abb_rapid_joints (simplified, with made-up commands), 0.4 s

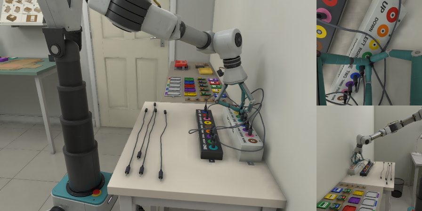R joints 66 8 -93 61 58 -63 53, 721 22 63, 27 4 -96, 95 14 27, 6, tips 0 -6 164, 11 3 169, -9 3 169. Torso joints 513. Base. Camera 611 -817 426, -24 90 -38, 97 25 0
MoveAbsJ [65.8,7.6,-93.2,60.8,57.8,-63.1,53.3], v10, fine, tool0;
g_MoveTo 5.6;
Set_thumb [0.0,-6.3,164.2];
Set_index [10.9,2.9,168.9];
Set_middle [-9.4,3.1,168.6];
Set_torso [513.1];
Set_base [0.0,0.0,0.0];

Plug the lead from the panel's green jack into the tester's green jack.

MoveAbsJ [65.1,6.6,-93.6,58.5,58.7,-62.1,52.4], v30, fine, tool0;
g_MoveTo 0.0;
Set_thumb [0.0,-1.3,162.2];
Set_index [-5.1,-3.1,159.9];
Set_middle [5.6,-2.9,159.6];
Set_base [-0.1,0.0,0.0];
